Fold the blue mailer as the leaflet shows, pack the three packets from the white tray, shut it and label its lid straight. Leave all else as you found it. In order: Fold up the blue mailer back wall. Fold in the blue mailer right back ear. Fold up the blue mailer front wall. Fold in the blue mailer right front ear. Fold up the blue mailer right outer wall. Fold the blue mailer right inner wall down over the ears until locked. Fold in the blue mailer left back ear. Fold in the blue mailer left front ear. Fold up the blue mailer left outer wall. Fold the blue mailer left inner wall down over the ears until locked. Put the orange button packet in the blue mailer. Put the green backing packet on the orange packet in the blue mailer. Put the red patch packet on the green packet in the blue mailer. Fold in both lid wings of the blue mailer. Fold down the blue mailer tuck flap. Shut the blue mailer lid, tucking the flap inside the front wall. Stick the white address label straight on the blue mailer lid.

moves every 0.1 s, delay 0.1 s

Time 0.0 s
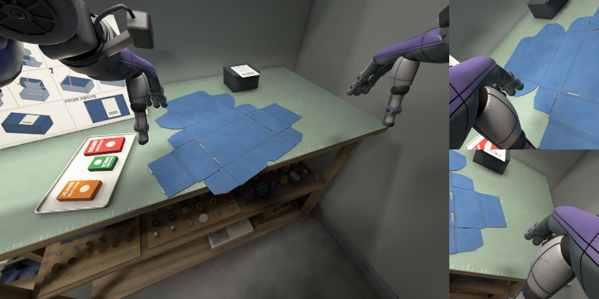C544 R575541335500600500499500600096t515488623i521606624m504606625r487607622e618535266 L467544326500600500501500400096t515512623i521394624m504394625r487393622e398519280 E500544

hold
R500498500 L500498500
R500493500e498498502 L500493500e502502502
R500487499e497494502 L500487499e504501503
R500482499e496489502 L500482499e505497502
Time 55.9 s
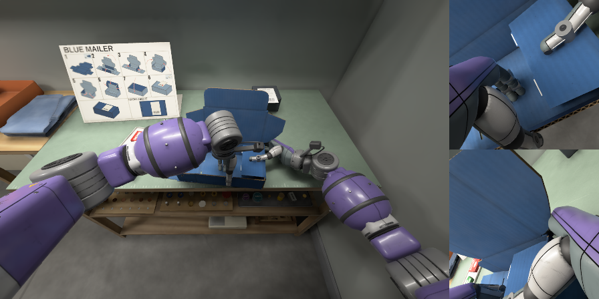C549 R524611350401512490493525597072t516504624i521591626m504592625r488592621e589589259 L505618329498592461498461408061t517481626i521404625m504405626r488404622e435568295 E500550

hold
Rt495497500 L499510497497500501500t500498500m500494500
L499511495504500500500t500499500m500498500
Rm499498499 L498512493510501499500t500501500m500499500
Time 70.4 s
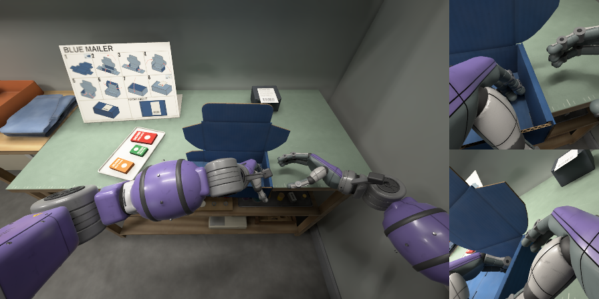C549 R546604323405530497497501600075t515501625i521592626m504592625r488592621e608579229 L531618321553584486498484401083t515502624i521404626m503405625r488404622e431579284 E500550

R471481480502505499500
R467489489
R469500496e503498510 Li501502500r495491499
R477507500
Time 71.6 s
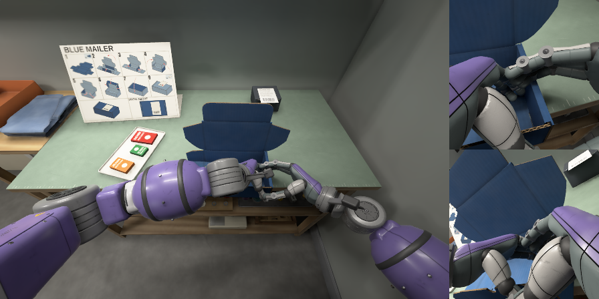C549 R530605318405532504502495600075t515501625i521592626m506592625r495592621e606581226 L531618322552584486499485401083t515502624i520404625m503405625r487402621e432579285 E500550

R501515500r489500501 Li503501500r496494500
Rm498500500r488500501 Lr496495500
Rr487500501 L500505502i503501501
Rr486499501 Lr496496500
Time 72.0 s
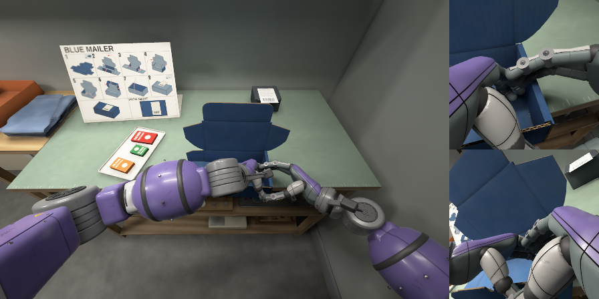C549 R531605318405532504502493600075t515501625i521592626m507592625r495593621e605582225 L531618322553584486499485401083t515502624i521404625m503405625r487402621e432579285 E500550

R501508501t500504500i500496500m497495500r490496501 L498503502t500498500i501502501r499503500
R501498500493500502500r492496500 L493498502t500492501i500506500m501503500r500506500
R502487500t500504500m498495500 L486489502t500481501i499512501m501506500
R504478499t500504500i500497500m499496500r496496500 L480476500t501470499i499518500m500510500
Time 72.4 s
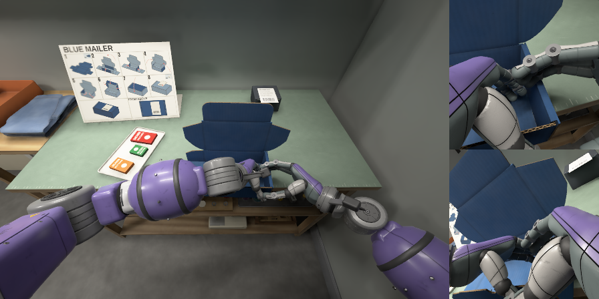C549 R531602317405532503503497600068t515505625i521588626m504588625r489590621e609578225 L528616321553584485499483401071t515495625i521410626m504407625r487406622e429578284 E500550

R507473499497499499500t500505500m500499500 L476467498t501474498i499515500m500509500
R509477500500497493500t500517499i500491500m500496500e526463516 L473464497t500513499i500492499m500498500e474479503
R506484503503494488500t499500500i500499500m500499500r500499500e523463521 L469466499t499523500e470477500
R500492505504492485500t500497500 L464472502501500499500m500494500e465479492
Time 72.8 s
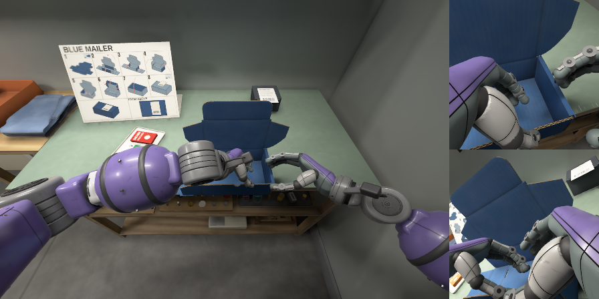C549 R534593317409541499498496600052t515516624i521582626m504585625r488587621e619564232 L516601320553584485499483401063t515489625i521412626m504411625r487407622e417570284 E500550

R497496506505492484500t500492500 L458479505503500497500e459480483
R496498506505492484500 L453488508504500496500e454480474
R495499505505492484500 L450494510505500495500
R495499505505492483500 L450496511505501495500
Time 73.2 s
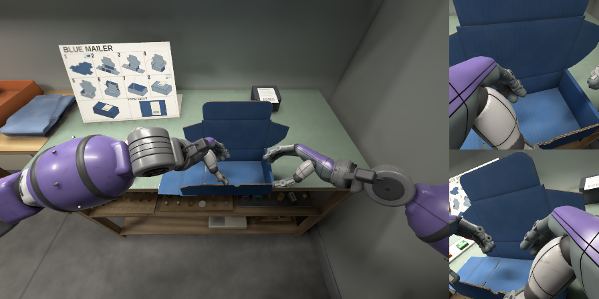C549 R533593319421561493484491598062t515508624i521585626m504585625r488587621e621559241 L497595324557581490498489401075t515498625i521408625m504409625r487407622e399562274 E500550

R495499506505491483500 L450497512505500495500
R495499506505491483500 L450498513505500495500
R495499506506491483500 L450503514504500493500
R494500505506492483500 L453510517500500489500
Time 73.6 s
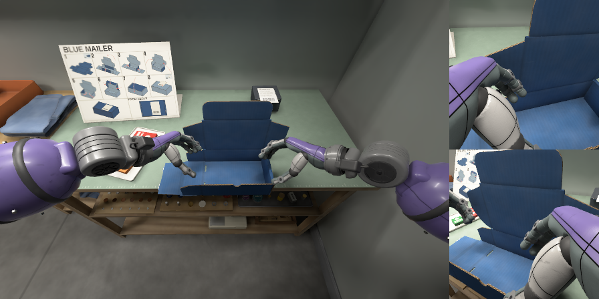C549 R531593322441580490469489594062t515508624i521585626m504585625r488587621e618561249 L475594329564577496497497400075t515498625i521408625m504409625r487407622e385551259 E500550

R494500504505492484500 L461515518497499487500
R495499505504493486500 L468517520496498487500
R495500504504494488500 L476519518496499488500
R495501504504493486500 L478522519495499487500e508523500
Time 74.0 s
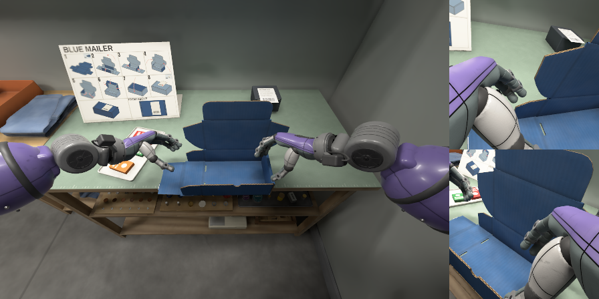C549 R530593323460591491457490590062t515508624i521585626m504585625r488587621e615564256 L461601337577563493498492400075t515498625i521408625m504409625r487407622e384549256 E500550

R494500504505492484500 L476524520493499485500e514537499
R494500505505492484500 L483517514495499488500
R494500505505492484500 L493507506
R494500504505492483500
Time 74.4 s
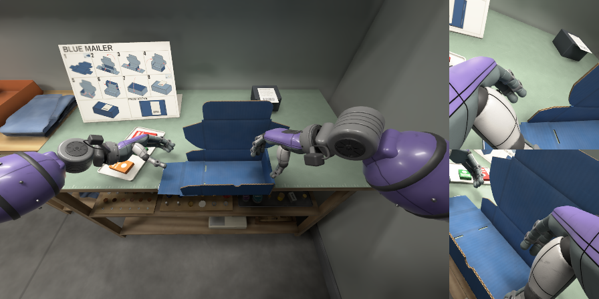C549 R528593326483598495445495583062t515508624i521585626m504585625r488587621e609565266 L455607343586550491497486401075t515498625i521408625m504409625r487407622e388560256 E500550

R494501503505492483500 L501500499500500500500
R496501503504494488500
hold
R500500500 L500500500
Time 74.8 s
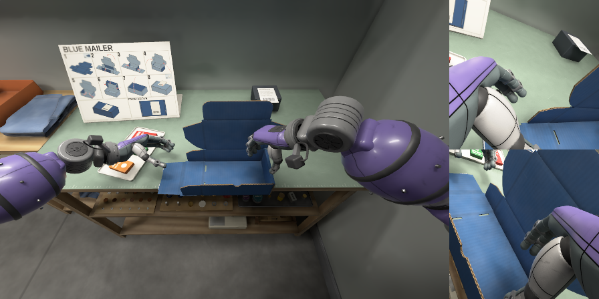C549 R527594327501600500438501578062t515508624i521585626m504585625r488587621e605565272 L455607343586550491497486401075t515498625i521408625m504409625r487407622e388560256 E500550

hold
hold
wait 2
R499500498
hold
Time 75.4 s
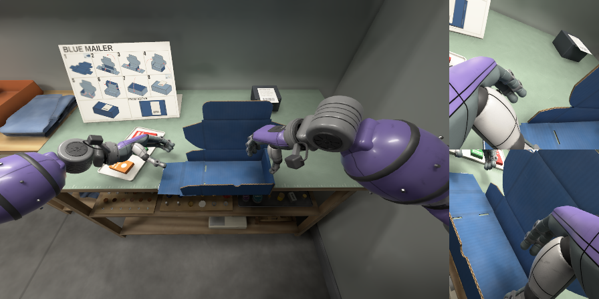C549 R527594327501600499438501578062t515508624i521585626m504585625r488587621e605565272 L455607343586550491497486401075t515498625i521408625m504409625r487407622e388560256 E500550

hold
R500500500
hold
R498505502500499500500 L502503500500499500500
R490519509500497500500 L506512500500498500500
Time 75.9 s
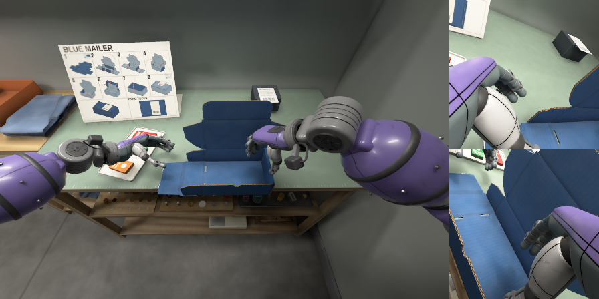C549 R527594327501600500438501578062t515508624i521585626m504585625r488587621e604566272 L455607343586550491498486401075t515498625i521408625m504409625r487407622e388560256 E500550

R484533513500496500500 L510519501500497500500
R483540512500497500500 L514517502500497500500
R486540508 L516510501500498500500
R489538504 L518505500
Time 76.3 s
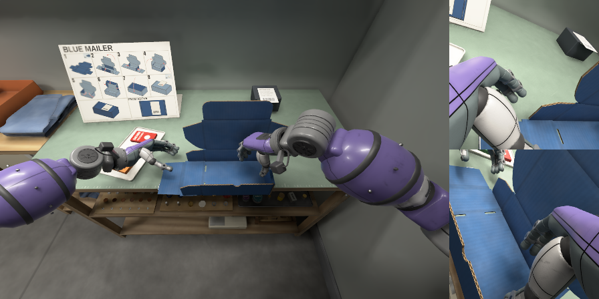C549 R521608331501600499434501575062t515508624i521585626m504585625r488587621e598573273 L460613343587550494501486401075t515498625i521408625m504409625r487407622e391564257 E500550

R492533502 L518503500
R495525501 L519502501
R498518501 L519502501
R500515500 L518502501
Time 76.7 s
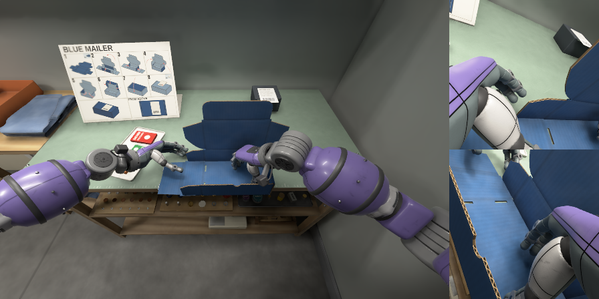C549 R517620332501600499434501575062t515508624i521585626m504585625r488587621e594578271 L468615344587550494501486401075t515498625i521408625m504409625r487407622e393565260 E500550

R500512500 L515501498
R501509499 L508500490498501500500
Ri500502500 L501500483496503500500e493491496
Rm500501500 L499499480494504499500
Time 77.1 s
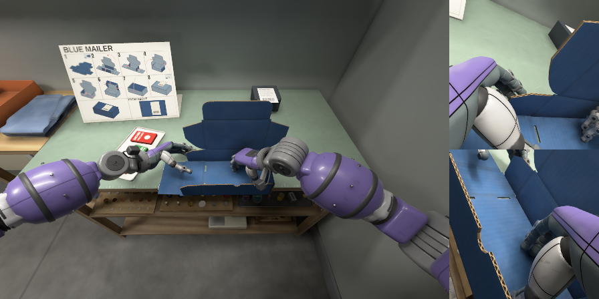C549 R517623333500600501434499575061t515508624i521584625m504585625r488586621e594578271 L472615341587549493501484401075t515498625i521408625m504408625r487407622e392563261 E500550

Rm500502501 L502498481492504499500
Ri500503500 L507498482490504499500i500501500
L511497485489503499500
Rt500501500 L516497488489502499500i500504501
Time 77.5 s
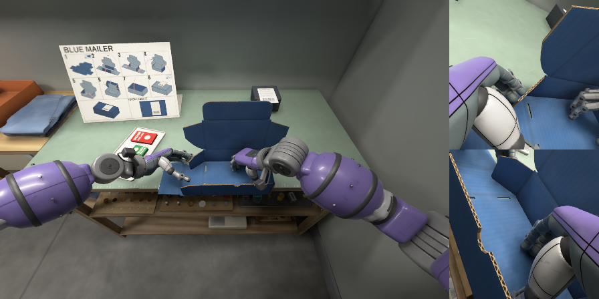C549 R517623333500600500434500575061t515508624i521584625m504585625r488586621e594578271 L474614333587546482495472404077t515498625i521406625m504408625r487407622e390560261 E500550

Ri500504500 L519497493490501500500
Rm500503501 L522497497493500500500i500504501
L522499502497499500500i500503500
Ri500504500 L522501505501499501500
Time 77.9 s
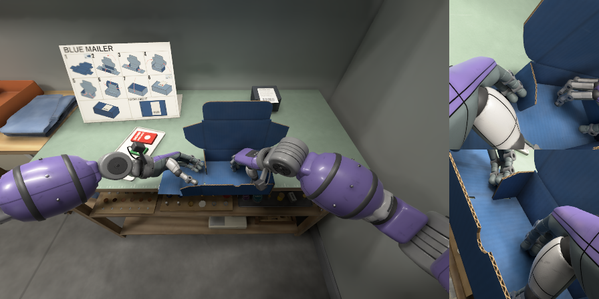C549 R517623333500600501434500575062t515508624i521585625m504585625r488587621e594578271 L482613330587543476495461408074t515498625i521409626m504408625r487407622e392559266 E500550

L520502507505497502500
L517503508509495502500
Rt500501501m500503501 L515503508512493502500i501499500
L512503508512492502500i501498500
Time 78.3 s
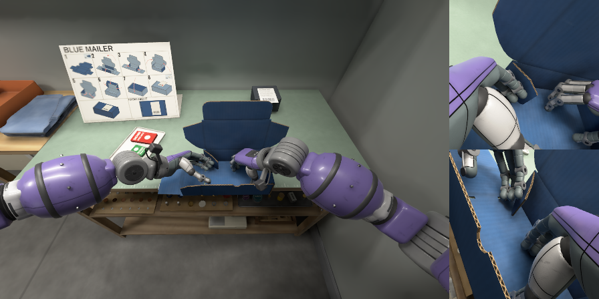C549 R517623333500600501434500575062t515508624i521586625m504585625r488586621e594578271 L490614333587547485500469405073t515498625i521411626m504408625r487407622e396564268 E500550

L507503507510492502500
Ri500499500 L503502505506496501500i500498500
Ri500499500m500502501 L500500502501500500500m501498500
Rt500505499i500496500m500499500 L496498498494505499500m501497500
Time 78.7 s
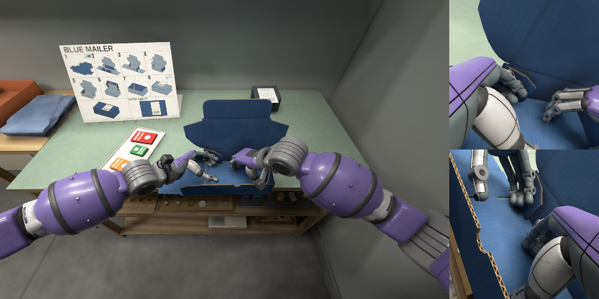C549 R517623333501600500435500576063t515509625i521588625m504585625r488586621e594578271 L493615335586550497508480402074t515498625i521409626m503410625r487407622e399571263 E500550

Rt500510499i500494500m500497500 L491497495489508498500
Rt500512499i500493500 L486497494489507498500
Rt500511500 L483498494490506498500
Rt500507500i500495500m500499500 L482498493491505499500m500501500
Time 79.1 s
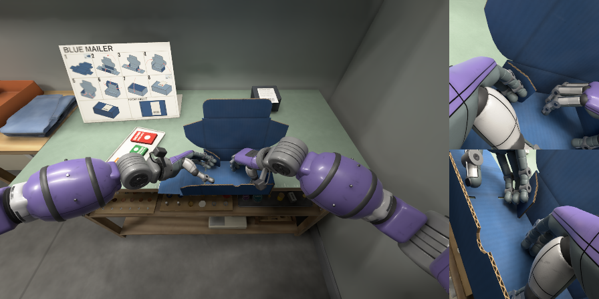C549 R517623333500600500434500575060t515510624i521586625m504584625r488586621e594578271 L489613331587546483499467406075t515498625i521409626m504407625r487407622e394558270 E500550

Rt500504500i500497500 L480498494494504499500
Rt500502500i500498500 L475499496
Rt500501500m500501500 L471500499502501499500
Ri500499500 L469500496509499499500
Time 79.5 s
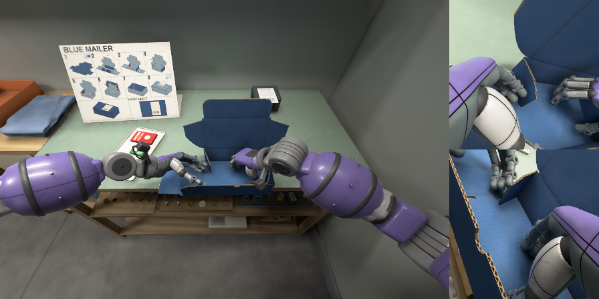C549 R517623333500600500434500575059t515510624i521585625m504584625r488586621e594578271 L480613329587544476494461408073t516497625i521408626m504408625r487407622e390555265 E500550

Rt501500500 L471500492514498499500
L473500489516497499500
Rm500501501 L477500487516497499500t499502500
Rt500499501i500500501 L481501485515496499500t500501500
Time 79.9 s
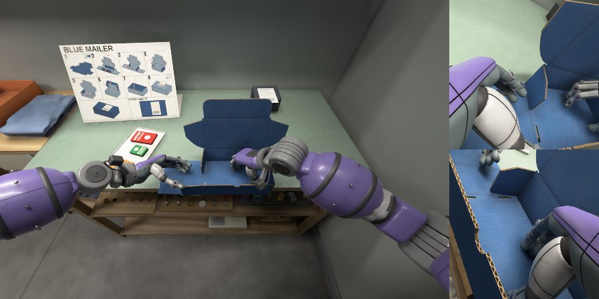C549 R517623333500600500434500575059t515510624i521585625m504584624r488586621e594578271 L467613326588546488497480402075t515498625i521408626m504408625r487407622e385557250 E500550

L484502484514496499500
Rt500499500 L487504480512496498500t500499500
L492506474510495497500
L495508469509494497500
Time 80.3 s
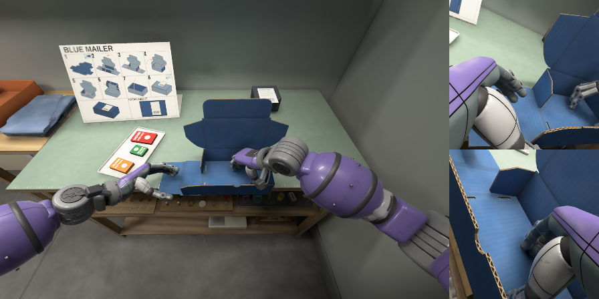C549 R517623333500600500434500575059t515510624i521584626m504584625r488586621e594578271 L461613318589546502503499400075t515498625i521408626m504408625r487407622e386564231 E500550

L498510463509494497500
L501513457508493496500
L510511465506494496500
L522507481504496497500
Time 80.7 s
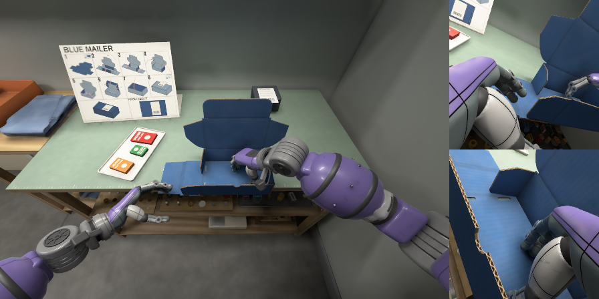C549 R517623333500600501434499575059t515510624i521584626m504584625r488587621e594578271 L461618302590541516513511401075t515498625i521408626m504408625r487407622e399574205 E500550

L530504496
L532502503
L523500511500501500500
L509500519499503501500
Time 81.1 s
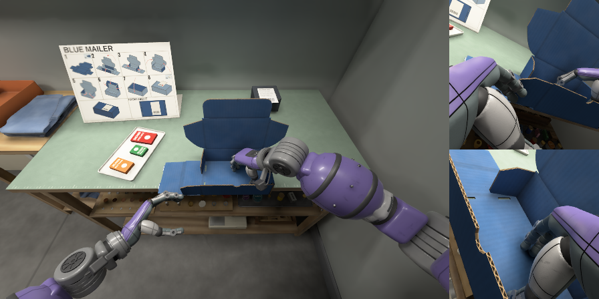C549 R517623333500600501434499575059t515510624i521584626m504584625r488587621e594578271 L473619300590538520515514402075t515498625i521408626m504408625r487407622e403580206 E500550

L503499524498506501500
L501499524498507501500
L504498524497508501500
L507498523497508501500
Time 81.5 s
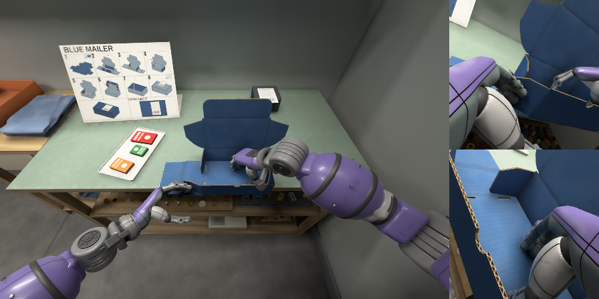C549 R517623333500600501434499575059t515510624i521584626m504584625r488586621e594578271 L475618310591540511507512401073t515498625i521410626m504409625r487407622e396578223 E500550

L512498520497509501500
L517498516497510501500i500497499
L520498510496510501500i500497499
L521498503496510501500
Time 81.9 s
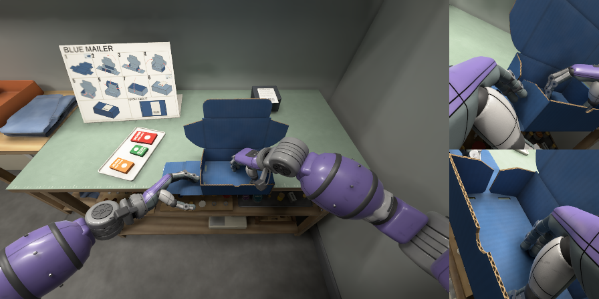C549 R517623333500600501434499575059t515510624i521584626m504584625r488586621e594578271 L481617317591541496493507401074t515498625i521409625m504409625r487407622e394576239 E500550

L520498496495511501500i500498500
L518499491495511501500
L513499489495509500500e498493516
L508499489496507500500
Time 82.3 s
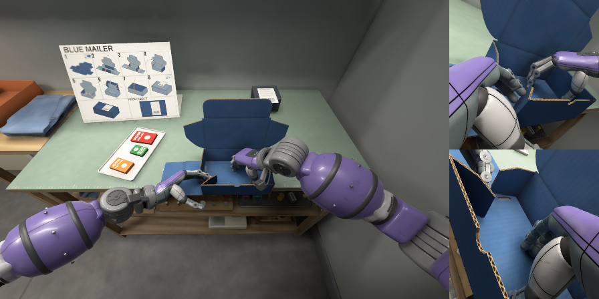C549 R517623333500600501434499575059t515510624i521584626m504584625r488586621e594578271 L488617314589541480478500402076t515498625i521406625m504409625r487407622e394573248 E500550

L504499493498505500500i500502501
hold
L499501503501499500500
L496501508502496500500i500502500
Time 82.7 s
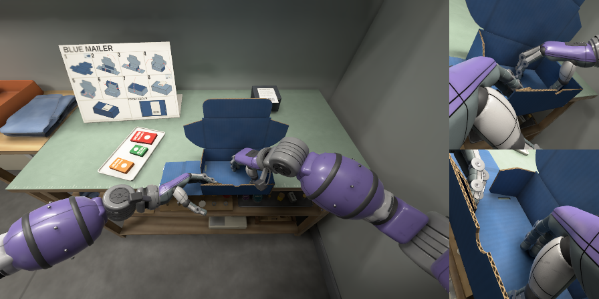C549 R517622333500600501434499575059t515510624i521584626m504584625r488586621e594578271 L490616311588540474473498404075t515498625i521407626m504408625r487407622e394572249 E500550

L493501510502494500500i500502500
L491501510503493500500i500502500
L488502510504493500500i500502500
L487502509504493500500
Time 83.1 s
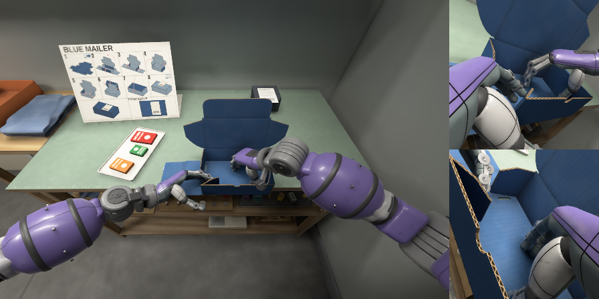C549 R517622333500600501434499575059t515510624i521584626m504584625r488586621e594578271 L486616315590541484481502402075t515498625i521408626m504408625r487407622e394574245 E500550

L482501504503492500500i500501500
L475501499503491499500i500499500
L468499493502490497500i500499500
L464497488500491495500
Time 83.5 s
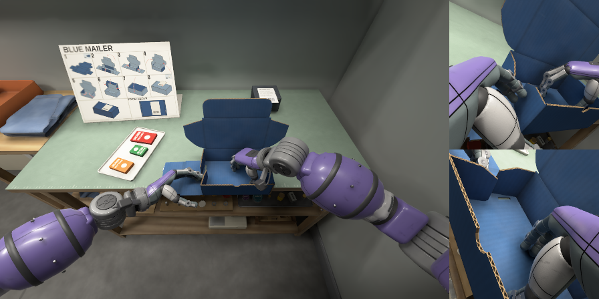C549 R517622333500600501434499575059t515510624i521584626m504584625r488586621e594578271 L477617317591541497493507400074t515498625i521409626m504408625r487407622e393575234 E500550

L460494484498491493500
L459492482497491491500e507500451
L460492482497491491500e512502453
L459492482496491491500e514501456
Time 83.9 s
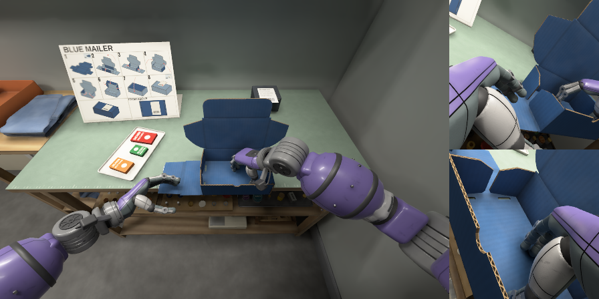C549 R517623333500600501434499575059t515510624i521584626m504584625r488586621e594578271 L460614310595531509508504400075t515498625i521408626m504408625r487407622e395575214 E500550

L470495487497493493500e510500471
L487498495e505500488
L499500500
hold
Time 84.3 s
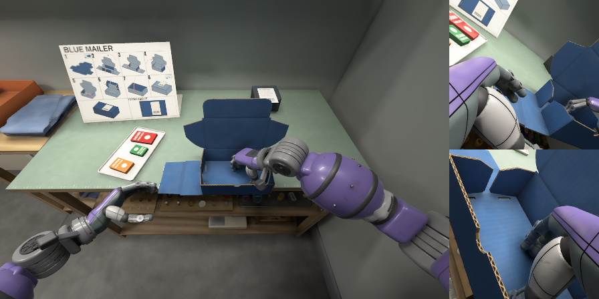C549 R517623333500600501434499575059t515510624i521585626m504584625r488586621e594578271 L450611306596525516516500401075t515498625i521408626m504408625r487407622e398574206 E500550

hold
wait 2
L500501502
hold
L500500501
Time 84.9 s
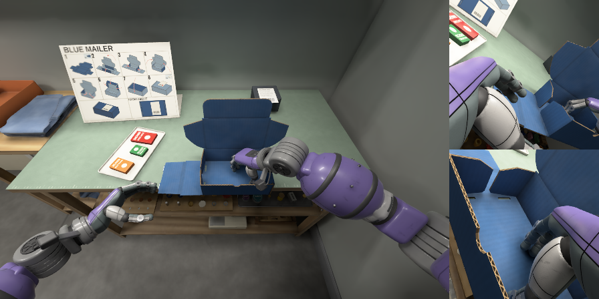C549 R517623333500600501434499575059t515510624i521584626m504584625r488586621e594578271 L450612306596524515516500401075t515498625i521408626m504408625r487407622e398575206 E500550

hold
hold
L494513502500493497500t500497500i500503500m500504500r500504500
L489525503501486493500t500496500i500504500m500505500r500505500e539530483
L488530503501483491500i500504500m500505500r500505500e549535483
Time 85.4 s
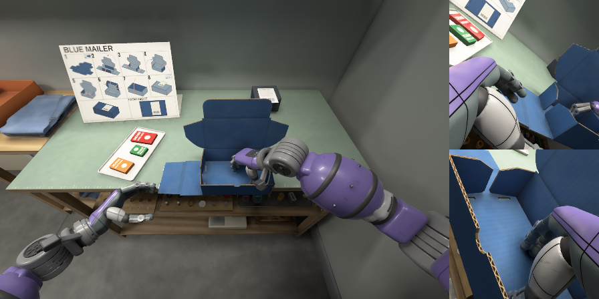C549 R517623333500600501434499575059t515510624i521584626m504584625r488586621e594578271 L448616307595520525525500403070t515496625i521411626m504411625r487411622e406581203 E500550

L489531503501483492500t500496500i500504500m500505500r500505500
L494531504501485494500t500496500i500504500m500504500r500505500
L503530506500488495500i500504500
L516521507500493497500t500501500i501500500m499500500
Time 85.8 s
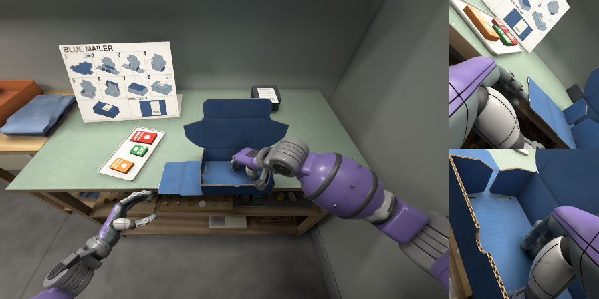C549 R517622333500600501434499575059t515510624i521584626m504584625r488586621e594578271 L446629309589509545546497411061t515492625i521415626m504416625r487416622e424592201 E500550

L525511507t500493500i500504500m500503500
L524497506t500499500i500501500m500501500
L518486504500501501500t500495500i500503500m500502500
L511480502t500501500i500499500m500499500
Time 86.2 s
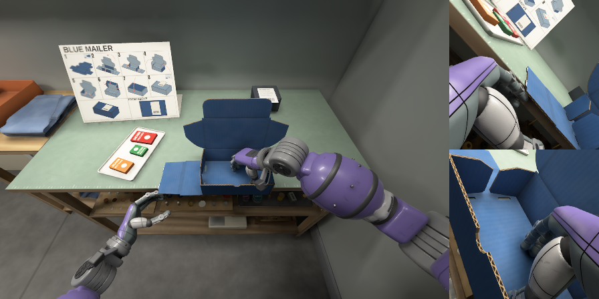C549 R517622333500600501434499575059t515510624i521584626m504584625r488586621e594578271 L455628311588509547547498412056t515489625i521418626m504418625r487417622e430594201 E500550

L505478502501501501500e486492495
L504477501502502502500
L506476502503504503500m500497500
L508477503505506505500m500499500
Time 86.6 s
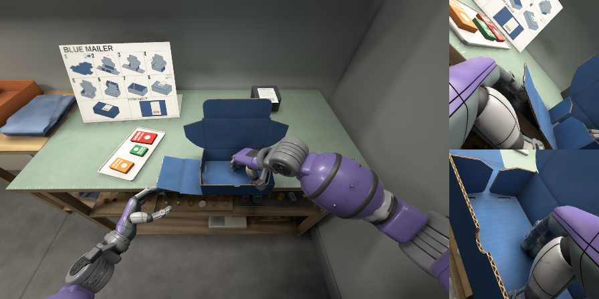C549 R517623333500600501434499575059t515510624i521584626m504584625r488586621e594578271 L457619312589510544545501411057t515489625i521417626m504417625r487417622e424591199 E500550

L508479505507508507500
L508483506509510509500
L508486507510512510500
L508488508511512510500
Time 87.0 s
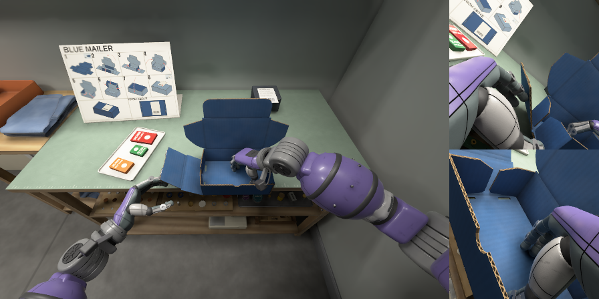C549 R517623333500600501434499575059t515510624i521584626m504584625r488586621e594578271 L461611313593517533531517406057t515489625i521417626m504416625r487417622e418590204 E500550

L509489509511512510500
L510490509510512510500
L510491509510512510500
L511491509510512511500
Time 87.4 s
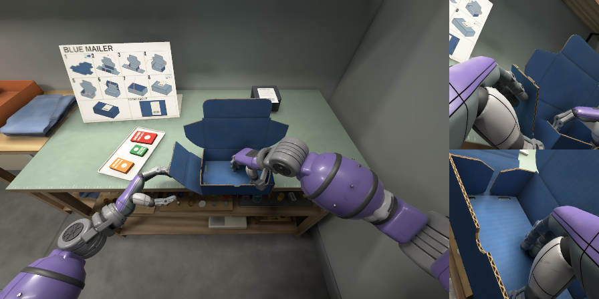C549 R517623333500600501434499575059t515510624i521584626m504584625r488586621e594578271 L465607316594527520510535407057t515489625i521417626m504416625r487417622e413590213 E500550

L512491509510512511500e486496526
L513492509510512511500
L513493510510512510500i501499500
L514494510510512510500
